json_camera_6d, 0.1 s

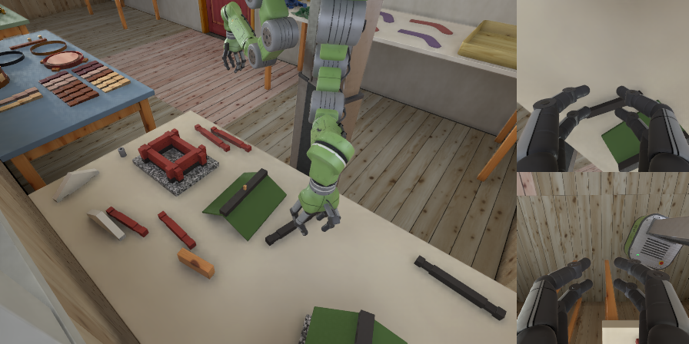R -122 -532 1472, -1 72 70, 76 45 -46, 33, tips 19 -25 146, 18 24 146, -18 24 147, -18 -24 147. L 145 139 772, -1 71 71, -98 15 -16, 38, tips 18 27 146, 18 -27 146, -18 -27 147, -18 27 146. Base. Camera 756, 0 -72 -70
{"right": {"position": [-0.122, -0.532, 1.472], "rotation": [0.646, -0.530, 0.550, 0.764, 0.453, -0.460], "gripper": 0.033, "thumb": [0.019, -0.025, 0.146], "index": [0.018, 0.024, 0.146], "middle": [-0.018, 0.024, 0.147], "ring": [-0.018, -0.024, 0.147]}, "left": {"position": [0.145, 0.139, 0.772], "rotation": [0.220, 0.691, -0.689, -0.975, 0.146, -0.165], "gripper": 0.038, "thumb": [0.018, 0.027, 0.146], "index": [0.018, -0.027, 0.146], "middle": [-0.018, -0.027, 0.147], "ring": [-0.018, 0.027, 0.146]}, "base": [0.000, 0.000, 0.000]}

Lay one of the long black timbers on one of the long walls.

{"right": {"position": [-0.122, -0.532, 1.472], "rotation": [0.646, -0.531, 0.548, 0.764, 0.454, -0.459], "gripper": 0.033, "thumb": [0.019, -0.025, 0.146], "index": [0.018, 0.024, 0.146], "middle": [-0.018, 0.024, 0.147], "ring": [-0.018, -0.024, 0.147]}, "left": {"position": [0.210, 0.159, 0.751], "rotation": [0.319, 0.664, -0.677, -0.948, 0.221, -0.230], "gripper": 0.038, "thumb": [0.018, 0.027, 0.146], "index": [0.018, -0.026, 0.146], "middle": [-0.018, -0.027, 0.146], "ring": [-0.018, 0.028, 0.146]}, "base": [0.000, 0.000, 0.000]}
